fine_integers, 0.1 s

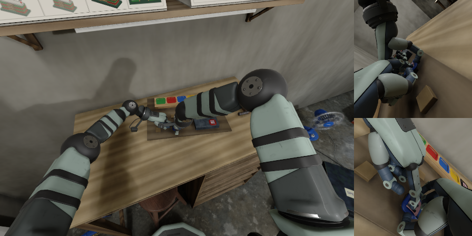R 573 -69 9, -5 10 -99, 99 -15 -6, 17, tips 14 20 90, 14 62 92, 5 38 53, -8 35 48. L 592 -16 5, -2 -32 -95, 10 94 -32, 0, tips 27 -65 79, 25 -95 101, 5 -34 54, -8 -32 49. Base. Head -8 48. Camera 133 -10 589, 66 -9 -74, -14 -99 0
57332,-6854,867,-22993,-19780,-395,1727,1377,2002,9038,1366,6207,9216,533,3772,5284,-832,3471,4788,59241,-1572,524,-1631,-30919,5018,0,2728,-6543,7937,2520,-9538,10051,475,-3370,5399,-805,-3173,4898,0,0,0,-1387,8369

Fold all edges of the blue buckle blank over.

57487,-6849,1305,-22854,-19637,-121,1508,1377,1902,9038,1456,5798,9011,533,3672,5584,-832,3471,4988,59142,-1379,-530,-1577,-30963,4454,0,2702,-6513,7972,2120,-7138,10651,499,-3393,5470,-805,-3175,4890,4,-2,-1,-1392,8365
